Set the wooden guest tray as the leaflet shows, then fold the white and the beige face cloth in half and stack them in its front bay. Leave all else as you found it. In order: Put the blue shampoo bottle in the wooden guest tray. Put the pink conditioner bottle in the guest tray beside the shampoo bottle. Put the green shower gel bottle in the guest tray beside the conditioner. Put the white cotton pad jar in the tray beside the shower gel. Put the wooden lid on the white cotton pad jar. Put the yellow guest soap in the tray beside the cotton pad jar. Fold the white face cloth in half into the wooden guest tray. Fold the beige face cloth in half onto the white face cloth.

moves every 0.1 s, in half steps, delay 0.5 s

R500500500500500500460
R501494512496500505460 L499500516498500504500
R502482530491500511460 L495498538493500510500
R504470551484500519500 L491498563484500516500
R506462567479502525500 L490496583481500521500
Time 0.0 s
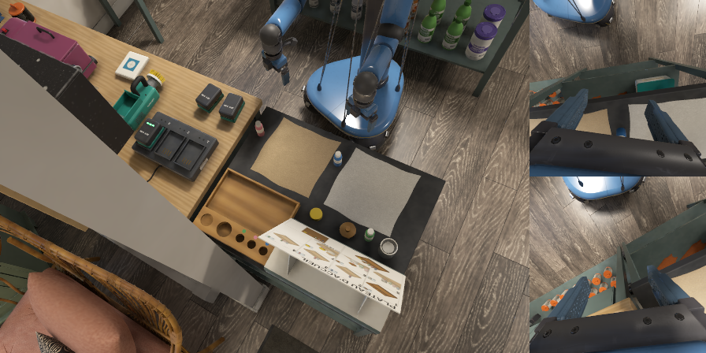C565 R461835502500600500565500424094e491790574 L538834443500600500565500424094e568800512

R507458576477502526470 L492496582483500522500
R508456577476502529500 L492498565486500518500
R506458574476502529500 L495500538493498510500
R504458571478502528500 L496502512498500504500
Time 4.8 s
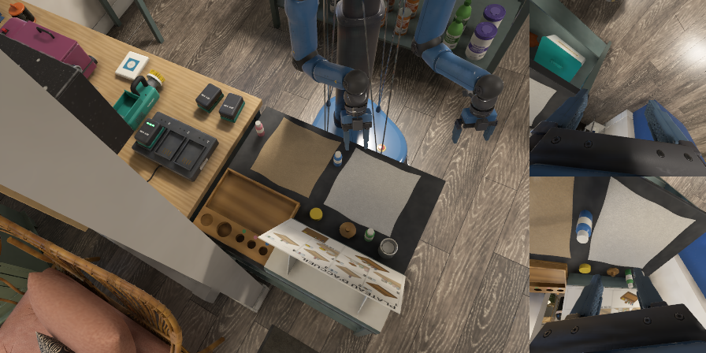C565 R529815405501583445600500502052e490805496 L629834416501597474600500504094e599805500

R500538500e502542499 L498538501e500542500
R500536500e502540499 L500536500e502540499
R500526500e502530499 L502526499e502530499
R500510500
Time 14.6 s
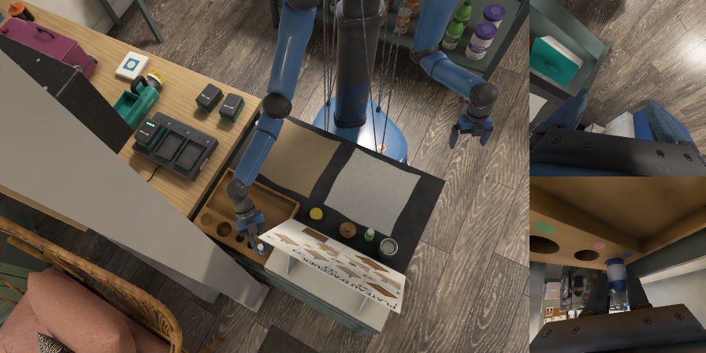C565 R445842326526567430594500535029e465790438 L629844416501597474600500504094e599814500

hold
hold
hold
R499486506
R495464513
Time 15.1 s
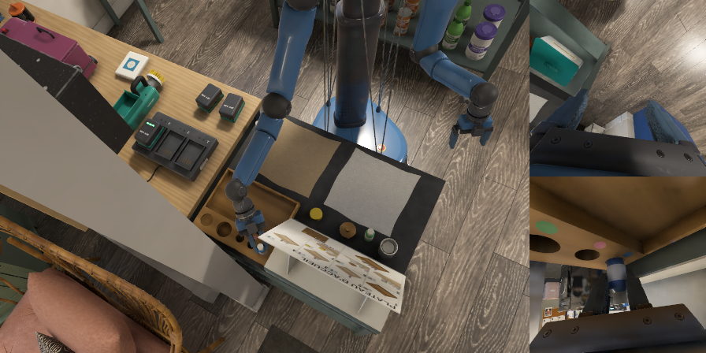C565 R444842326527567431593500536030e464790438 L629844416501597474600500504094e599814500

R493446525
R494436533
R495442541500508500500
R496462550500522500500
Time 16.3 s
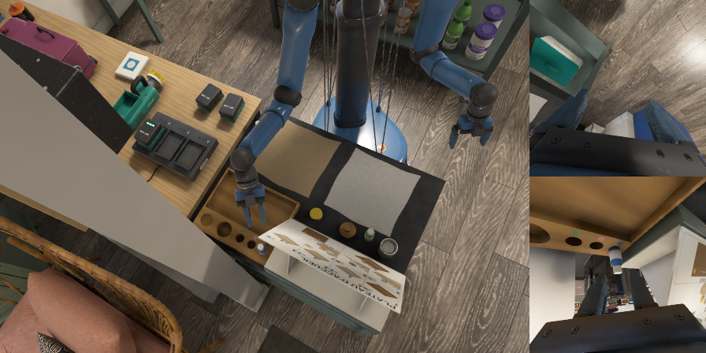C565 R443826349505567426600500507038e476807461 L629844416501597474600500504094e599814500

R501500578500538500500
R502500579500538500500
R502500579500538500500
R502502579500538500500
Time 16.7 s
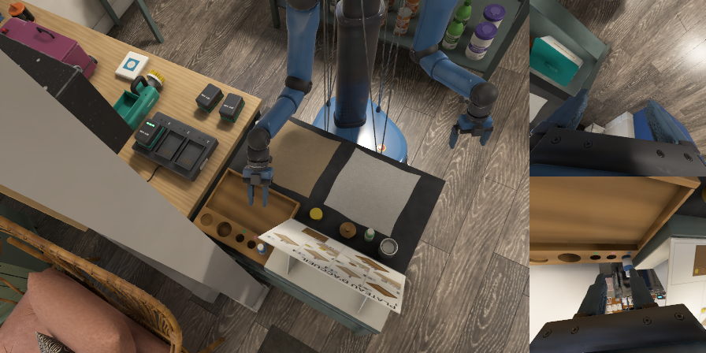C565 R443826366484567427598500479038e485812477 L629844416501597474600500504094e599814500

R502502579502538499500
R502500579502538499500
R502500579500538500500
R504502581500538500500
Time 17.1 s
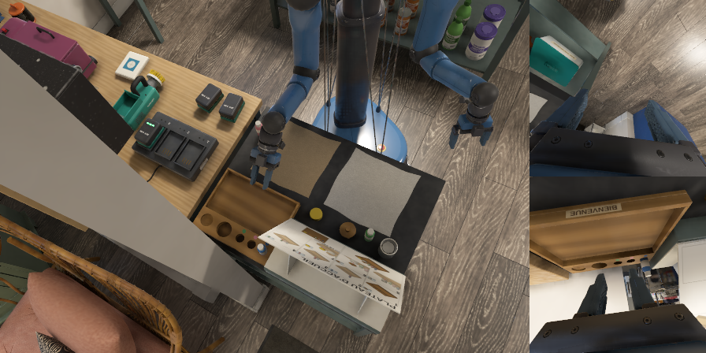C565 R444825384464567435587500451038e492814492 L629844416501597474600500504094e599814500

R505500583503538500500
R505500583503538500500
R504502581500536500500
R505502583500538500500
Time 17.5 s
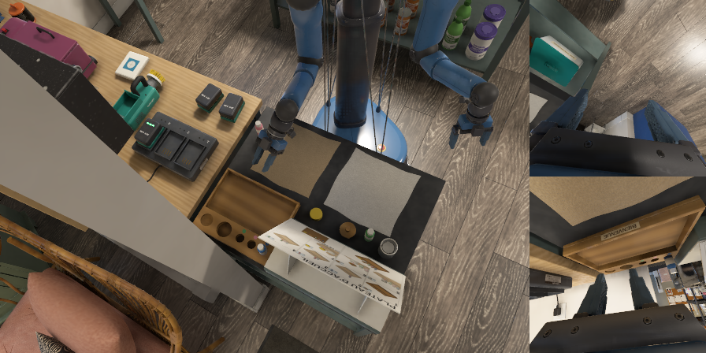C565 R444826402447567448569500428038e496813505 L629844416501597474600500504094e599814500

R506500584502538499500
R506500584502538499500
R506500581500538500500
R508502580500538500500
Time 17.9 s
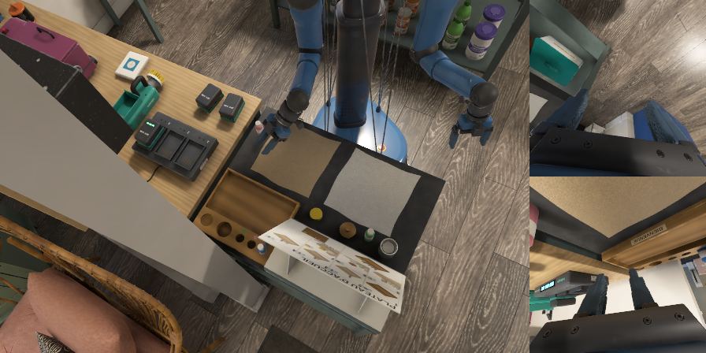C565 R445825420434567465546500411038e496811516 L629844416501597474600500504094e599814500

R507510569502530499500
R504522544502520499500
R502524523502512499500
hold
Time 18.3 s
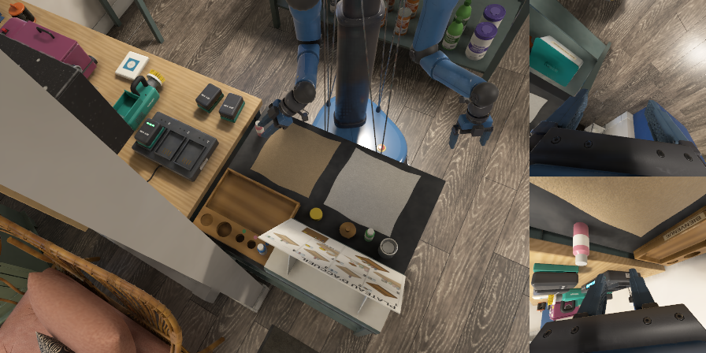C565 R447825439427567486519500402038e494809524 L629844416501597474600500504094e599814500

R501504502
hold
R500500500
R494510499500500500514
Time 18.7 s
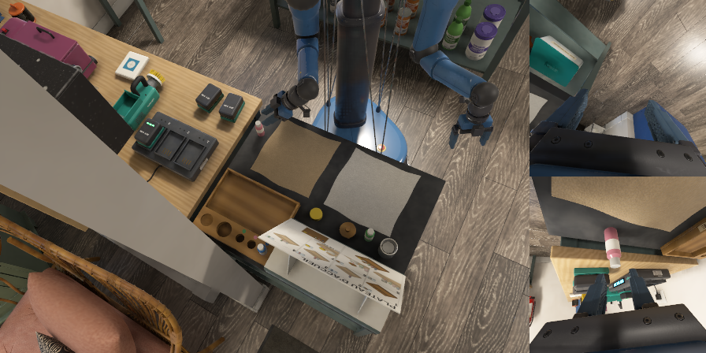C565 R448829449426567498502500400038e493807528 L629844416501597474600500504094e599814500

R486530498
R479546495
R473550497
R473548500
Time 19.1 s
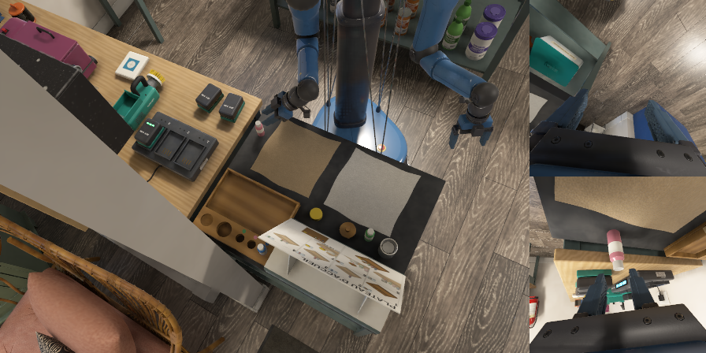C565 R448829450426567499502500400038e493807529 L629844416501597474600500504094e599814500

R477544502
R483530500
R493512500
R500502500
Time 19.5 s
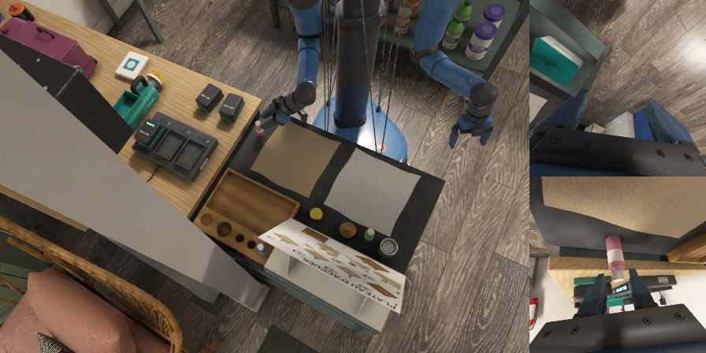C565 R443838449426567499501500400051e497807528 L629844416501597474600500504094e599814500

hold
hold
R500500500500500500473
hold
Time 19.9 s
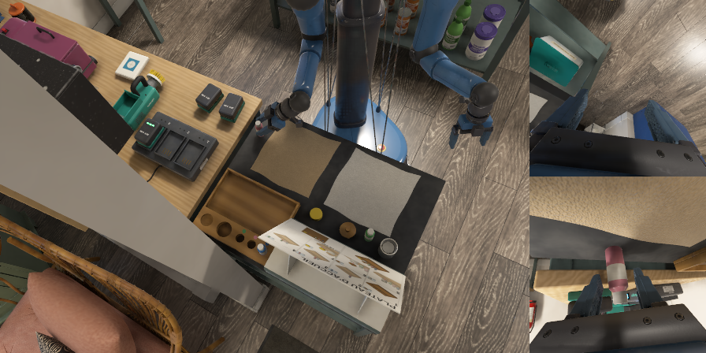C565 R440845449426567499501500400052e500807528 L629844416501597474600500504094e599814500

hold
hold
hold
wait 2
R500500500500500500493
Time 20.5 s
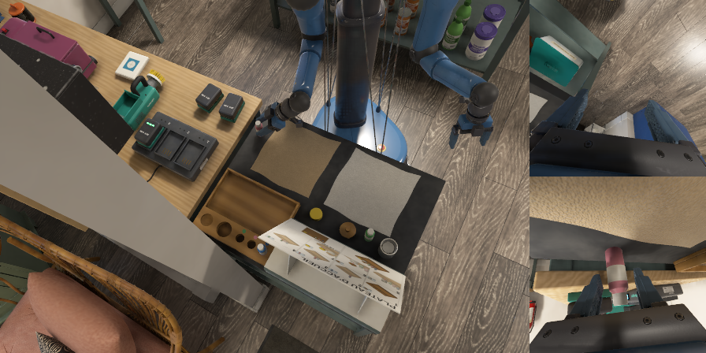C565 R440845449426567499502500400041e500807528 L629844416501597474600500504094e599814500

R500500500500500500504
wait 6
R499476498
R499454491500498500500
R498456460500490500500
R494470426500480500500
R492478405500476500500
R493484397498474501500
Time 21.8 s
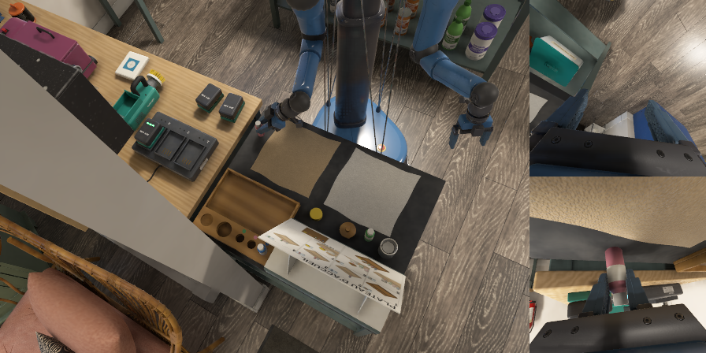C565 R440845449426567499502500400029e500807528 L629844416501597474600500504094e599814500

R493486397498474501500
R493488397500472500500
R494488399500472500500
R496488397500474500500
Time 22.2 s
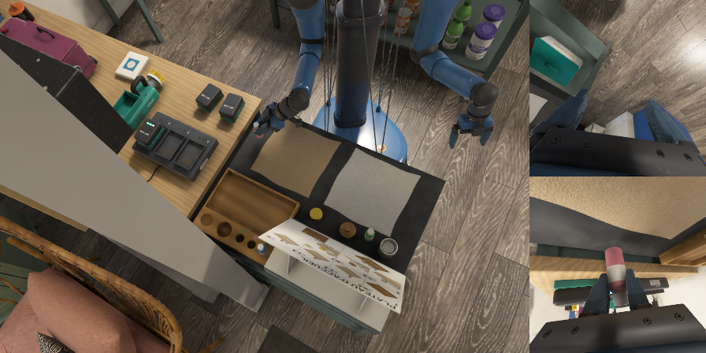C565 R439836438426567491512500401029e498810518 L629844416501597474600500504094e599814500

R496488397500474500500
R495490396500472500500
R493492397497472500500
R494492399497474500500
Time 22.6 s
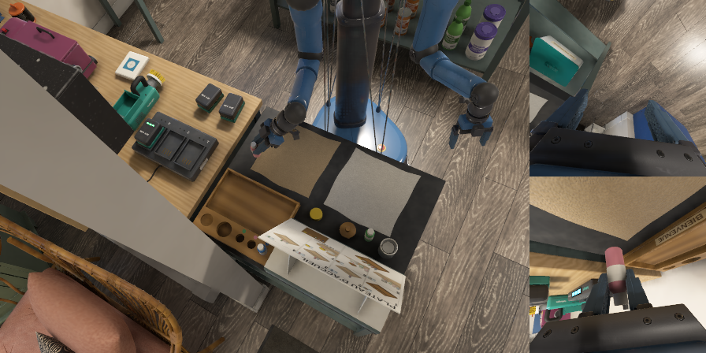C565 R437833414429567477532500405029e494814502 L629844416501597474600500504094e599814500

R497494399500474500500
R497496399500472500500
R496496397499472498500
R496496397499472498500
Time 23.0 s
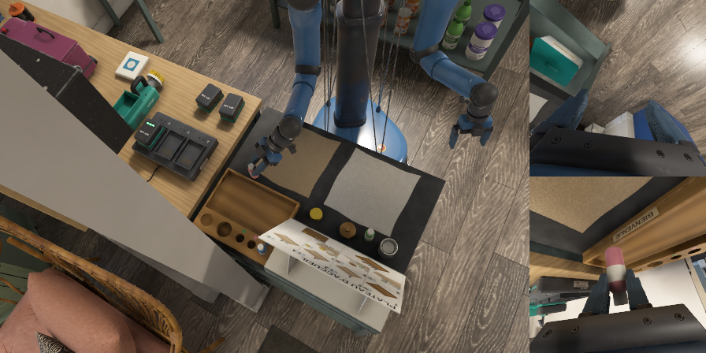C565 R436831391436567463550501414029e491814486 L629844416501597474600500504094e599814500

R497496399498474501500
R495498400498474501500
R496498402500474500500
R498500408500474500500
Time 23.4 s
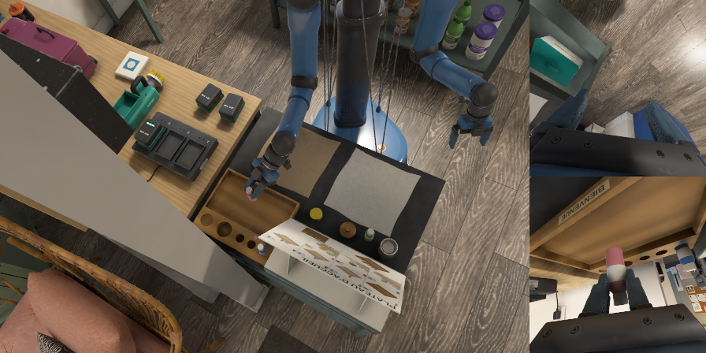C565 R435830368445567451567500426029e486811470 L629844416501597474600500504094e599814500

R499512432499480498500
R499524461499490498500
R501518484500496500500
R502506499500498500500
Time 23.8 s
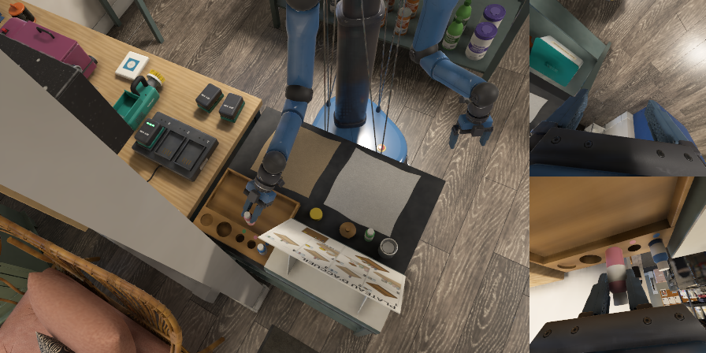C565 R433830346455567440580500441029e481805454 L629844416501597474600500504094e599814500

hold
hold
R500510500
R500520500
